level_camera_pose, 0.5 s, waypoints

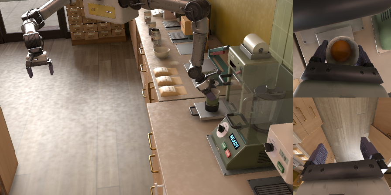R -566 745 1508, 6 100 -5, -99 5 -12, 94. L 334 957 1592, 59 79 -17, -28 0 -96, 72. Base. Camera 1084, -2 52 86, 100 4 0
R359686627506600495401505488094 L583739648559579483472500404072 B500500500

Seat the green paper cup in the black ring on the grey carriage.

L584740648559579483472500404094
